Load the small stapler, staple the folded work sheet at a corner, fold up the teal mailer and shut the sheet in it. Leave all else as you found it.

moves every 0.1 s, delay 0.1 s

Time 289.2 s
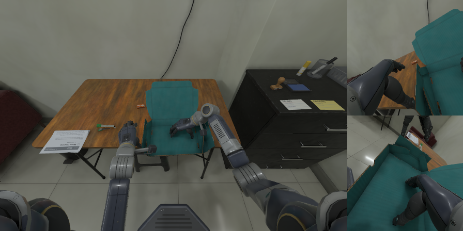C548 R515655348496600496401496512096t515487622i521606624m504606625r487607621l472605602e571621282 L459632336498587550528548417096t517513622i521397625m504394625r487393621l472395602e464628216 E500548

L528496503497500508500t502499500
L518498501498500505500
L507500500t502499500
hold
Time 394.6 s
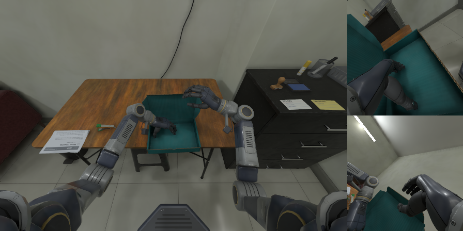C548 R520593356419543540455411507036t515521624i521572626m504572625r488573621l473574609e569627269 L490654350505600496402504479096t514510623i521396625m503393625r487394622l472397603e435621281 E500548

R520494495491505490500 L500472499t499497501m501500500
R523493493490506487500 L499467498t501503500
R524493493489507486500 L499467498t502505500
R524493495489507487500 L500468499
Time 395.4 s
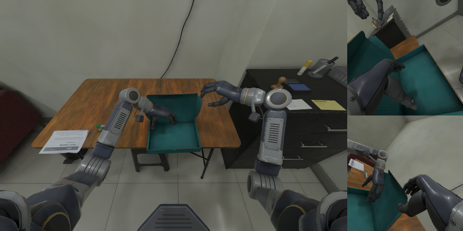C548 R541590353449579534432439540036t515521624i521572626m504572625r488573621l473574609e581621274 L490631350507600497402506479096t515512623i521396625m504393625r487393622l472397603e432615287 E500548

R524494495488507486500
R524494496489506487500
R523494496490506487500
R522495496490506487500
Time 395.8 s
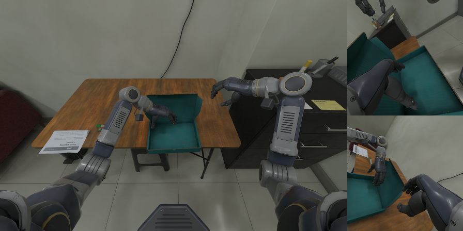C548 R554587350473594521427465558036t515521624i521572626m504572625r488573621l473574609e591610282 L490631350507600496402506479096t515512623i521396625m504393625r487393622l472397603e432615287 E500548

R519495496491505489500
R515496497493504491500
R508498498496503494500
R502499499
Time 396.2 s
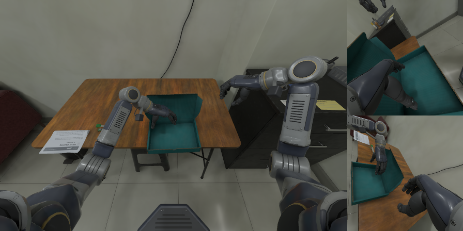C548 R561586349486598513427481566036t515521624i521572626m504572625r488573621l473574609e596604285 L490631350507600496402506479096t515512623i521396625m504393625r487393622l472397603e432615287 E500548

hold
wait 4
R498499498
hold
hold
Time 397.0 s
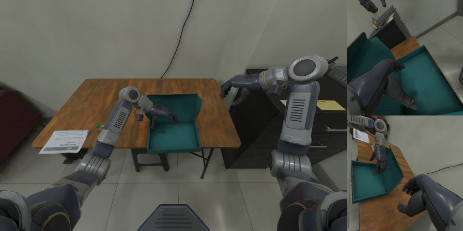C548 R561586349487598512427482566036t515521624i521572626m504572625r488573621l473574609e596603285 L490631350507600496402506479096t515512623i521396625m504393625r487393622l472397603e432615287 E500548

hold
L490498491502495498500t500493502i500508501m500508500r500507500l500506503
L481496483503491495500t500488502i500512501m500512500r500512500l500510505
L474494477505488493500t500489501i500510500m500512500l500510505
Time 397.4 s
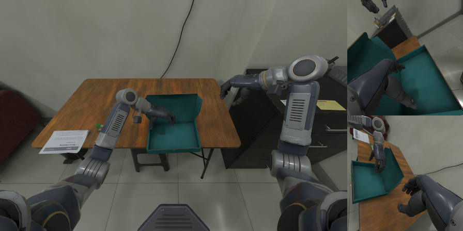C548 R561586349487598512427482566036t515521624i521572626m504572625r488573621l473574609e596603285 L486630347511599499404510473089t515506625i521404627m504400625r487400622l472403606e430619281 E500548

L470494475506485493500t500489500i500505498m500512500r500510499l500512503
L469494474505485493500t500491499i500506499m500512500r500511500l500511502
R500500499 L470494473505485493500t500490500i500511500m500512500r500511500l500512500
L469494473505485493500t500489500i500512500m500512500r500512500l500504500
